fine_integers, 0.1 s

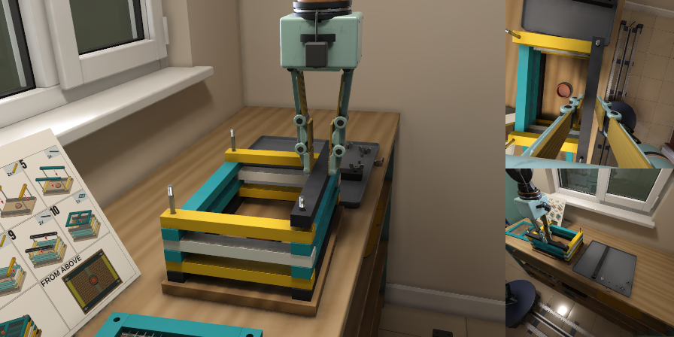R 554 -167 191, 1 0 -100, -85 -53 0, 29. Base. Camera 31 433 492, 71 -60 -37, -66 -75 -5
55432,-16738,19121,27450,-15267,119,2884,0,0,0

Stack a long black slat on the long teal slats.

55455,-16753,18442,27459,-15257,111,1200,3,-1,0
